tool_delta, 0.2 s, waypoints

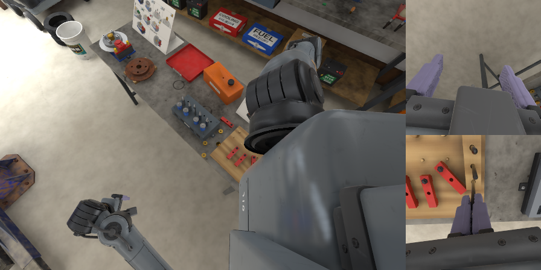R 324 871 186, 0 100 -1, 80 -1 -60, 7. L -301 717 -23, 0 100 0, 9 0 100, 94. Base. Head -85 68. Camera 1019, 0 93 38, 100 0 0

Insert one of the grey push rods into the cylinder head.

R509495447500500501494 L500500500
